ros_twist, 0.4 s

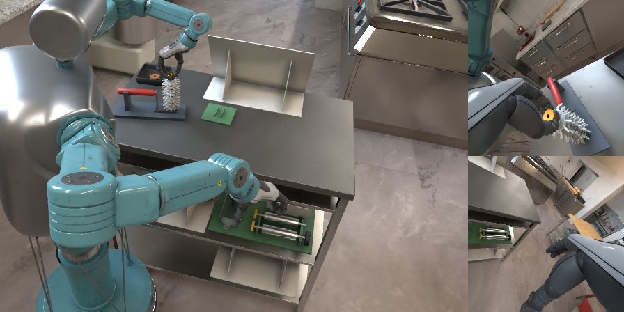R 386 -442 197, 0 0 -100, 100 0 0, 96, tips 15 -12 123, 21 106 124, 4 106 125. L 444 282 179, 0 -1 -100, 96 -29 0, 18, tips 15 -29 124, 23 -62 126, 6 -62 125. Base. Camera 2 -919 904, 40 64 -66, 88 -46 9

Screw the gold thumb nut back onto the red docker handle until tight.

right_twist: {linear: {x: 0.000, y: 0.000, z: 0.000}, angular: {x: 0.00, y: 0.00, z: 0.00}}
right_gripper: {position: 0.096}
right_thumb: {thumb_x: 0.000, thumb_y: 0.000, thumb_z: 0.000}
right_index: {index_x: 0.000, index_y: 0.000, index_z: 0.000}
right_middle: {middle_x: 0.000, middle_y: 0.000, middle_z: 0.000}
left_twist: {linear: {x: 0.000, y: 0.000, z: 0.001}, angular: {x: 0.02, y: 0.00, z: 0.74}}
left_gripper: {position: 0.022}
left_thumb: {thumb_x: 0.002, thumb_y: 0.032, thumb_z: 0.008}
left_index: {index_x: 0.001, index_y: -0.017, index_z: 0.003}
left_middle: {middle_x: 0.000, middle_y: -0.017, middle_z: 0.005}
cmd_vel: {linear: {x: 0.000, y: 0.000}, angular: {z: 0.000}}
